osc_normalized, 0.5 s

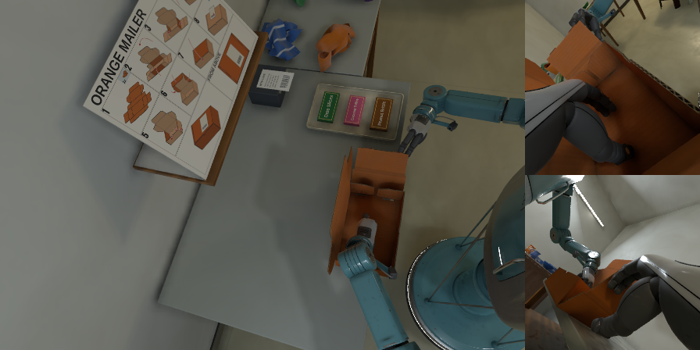R 370 -218 844, 29 82 -48, 16 46 88, 55, tips 15 12 125, 21 81 125, 4 82 125. L 432 35 797, 1 0 -100, -3 100 0, 62, tips 15 -10 124, 21 -86 126, 4 -88 125. Base. Camera 437 335 1906, 28 -35 -89, -94 -28 -18

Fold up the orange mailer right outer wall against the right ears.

[0.171, 0.345, 0.158, -0.147, 0.027, 0.434, -0.16, 0.000, 0.000, 0.000, -0.006, 0.005, 0.006, 0.000, 0.000, 0.000, 0.000, 0.000, 0.000, 0.000, 0.000, 0.000, -0.42, 0.000, 0.000, 0.000, 0.000, 0.000, 0.000, 0.000, 0.000, 0.000, 0.000, 0.000, 0.000]
